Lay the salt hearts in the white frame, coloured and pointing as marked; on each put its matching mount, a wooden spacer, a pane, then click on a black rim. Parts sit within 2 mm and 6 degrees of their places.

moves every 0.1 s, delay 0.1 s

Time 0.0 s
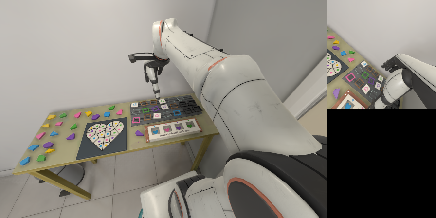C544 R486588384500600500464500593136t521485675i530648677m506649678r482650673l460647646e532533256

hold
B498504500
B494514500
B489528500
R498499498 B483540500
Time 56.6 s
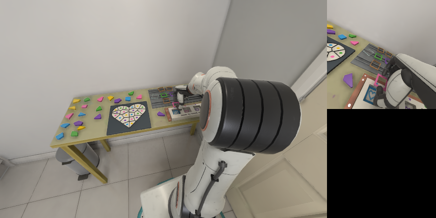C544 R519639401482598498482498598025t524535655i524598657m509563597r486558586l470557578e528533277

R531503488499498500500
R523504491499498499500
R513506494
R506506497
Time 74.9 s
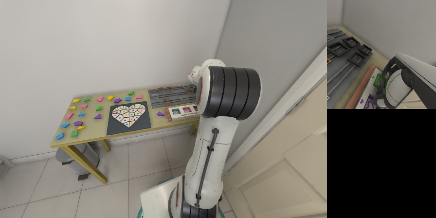C544 R575643403500600501597499523024t524535655i523599657m509562597r486559587l470557578e530538297

hold
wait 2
R500498499
hold
hold
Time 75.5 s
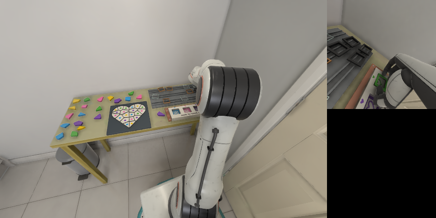C544 R575643403501600501597499523024t524535655i523599657m509562597r486559587l470557578e530538297

hold
Rt500501500
Rt499500500i500499500
Rt500499500i500501500
Rt500498500i500502500
Rt500497500i500503500m500500501r500500501l500500501
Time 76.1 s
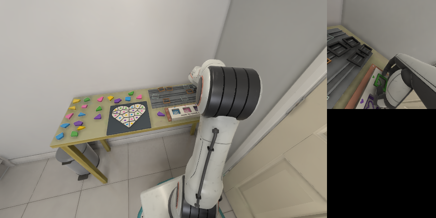C544 R575643403500600501597499523025t523535655i524599657m509562597r486559587l470557578e530538296

Rm500500504r500500503l500500502
Rm500500506r500498504l501498504
Rm500500505r500498504l501498504
Rm500500503r500500503l500500503
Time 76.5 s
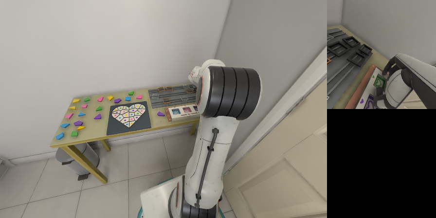C544 R575643403500600501597499523029t523532655i523602657m509562601r486558589l470556581e530538296

Ri500499500m500500502r500500503l500500502
hold
hold
R496494501
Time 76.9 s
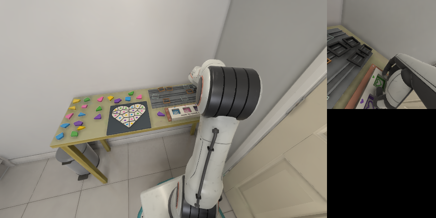C544 R575643403500600501597499523029t523532655i523601657m509562605r486557594l470555584e530538296

R490490502
R478490505501501500500
R467493507
R458496510501501500500
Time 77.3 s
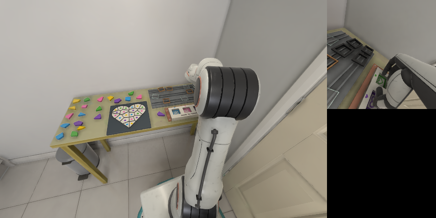C544 R568640405500600502598499522028t523532655i523601657m509562605r486557594l470555584e529537296

R452498512502501500500
R449500512
R449500512501501501500
R449500512502501502500
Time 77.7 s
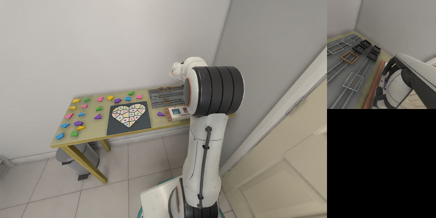C544 R548639410501600504598498520028t523532655i523601657m509562605r486557594l470555584e524538299

R449499512
R450499512501501501500
R450500512502501501500
R453501512
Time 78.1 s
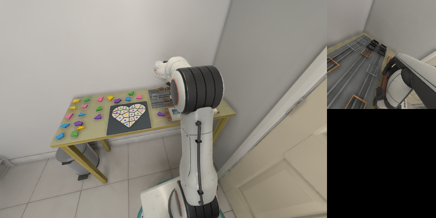C544 R525639415501600506598498518028t523532655i523601657m509562605r486557594l470555584e518541305

R456501511502500502500
R463502509
R471504507501501501500
R483507504
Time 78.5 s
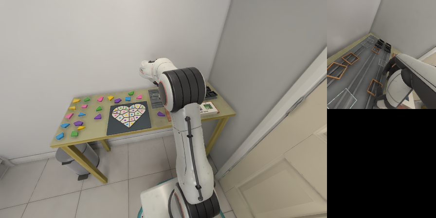C544 R507640419500600508598498518028t523532655i523601657m509562605r486557594l470555584e511545310

R491508502
R498505500
hold
hold
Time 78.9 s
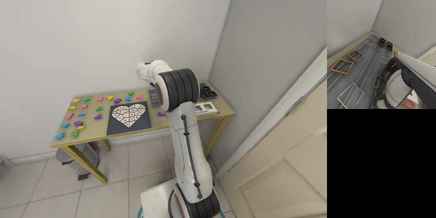C544 R503643420500600509599499517028t523532655i523601657m509562605r486557594l470555584e508548313

hold
hold
R501503500
R501507499
R501508499
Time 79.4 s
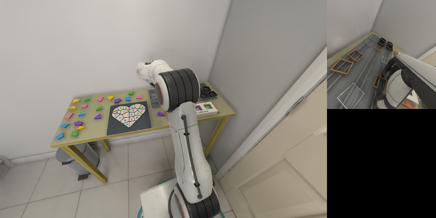C544 R503643421500600509599499517028t523532655i523601657m509562605r486557594l470555584e508548313

R500506499
hold
hold
hold
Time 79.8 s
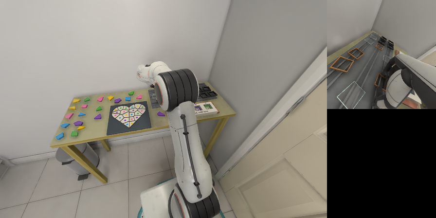C544 R503647420500600508599499517028t523532655i523601657m509562605r486557594l470555584e508548314

hold
Rt500505500i500497500
Rt501508500i501495500
Ri501495500
Rt500500499i500498499
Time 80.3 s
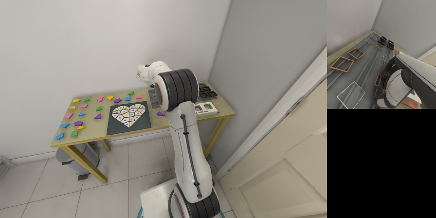C544 R503646421500600509599499517024t524536655i524599657m509562605r486557594l470555584e508548314

Rt500501498i500497498m500500498r500501497l501501498
Rm500500495r500500496l501501497
Rt500503499r500500496l501500496
Rm500500496r500501496l500501497
hold
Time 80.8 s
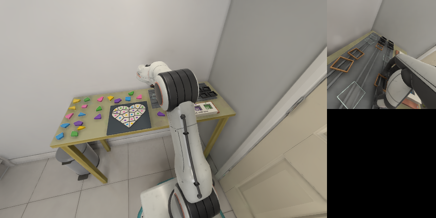C544 R503646421500600509599499517025t524535654i524598656m509562600r486557589l470556581e508548314

R501498500m500500497r499501498l500501498
R501492499
R502485497
R506480489500499500500
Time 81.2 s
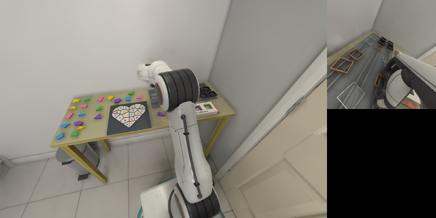C544 R503644420500600509599499517025t524535654i524598656m509562597r486558587l469557578e508548314

R511480479
R517486467500498500500
R521495459500498500500
R523499457500498500500
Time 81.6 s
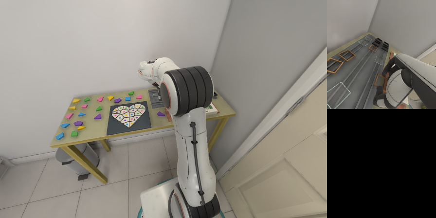C544 R509638410499600509598499520024t524535654i524598656m509562597r486558587l469557578e512542304

R522500459500498500500
R518501465
R514502472499499500500
R508505483
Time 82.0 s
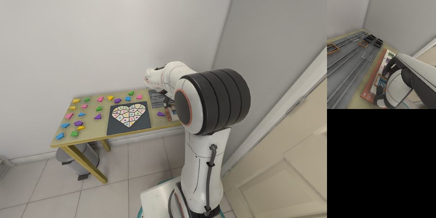C544 R517638394498599510598499522024t524535654i524598656m509562597r486558587l469557578e519535287

R505507491
R502506497499500499500
hold
hold
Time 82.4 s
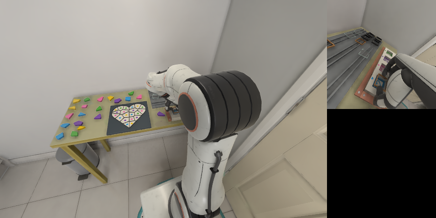C544 R519641391499600509597499523024t524535654i524598656m509562597r486558587l469557578e520534284

hold
R501502499
R501505499
R501506500
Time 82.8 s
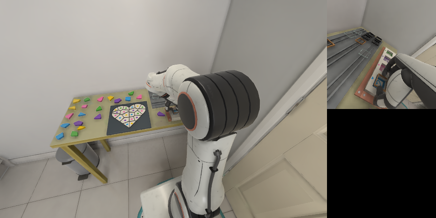C544 R519642390499600509597499523024t524535654i524598656m509562597r486558587l469557578e520534284

R500504500
hold
R500500499
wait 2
Rt500502500i500498500
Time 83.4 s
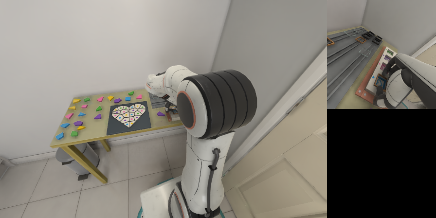C544 R519643390499600509597499523024t524535654i524598656m509562597r486558587l469557578e520535285

Rt499500500i500499500
Rt500499500i500501500
Rt500498500i500502500
Rt500497500i500503500
Rm500500504r500500503l500500502
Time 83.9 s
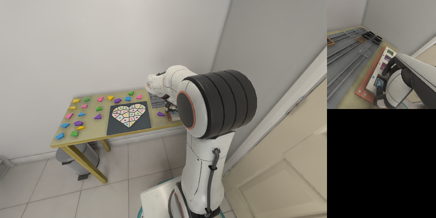C544 R519643391499600509597499523027t523533655i524600657m509562597r486558587l469557578e520535285

Rt500499500m500500506l501498504
Rm500500506r500500503l501498504
Rm500500504r500500503l501499503
Rr500500503l500500502
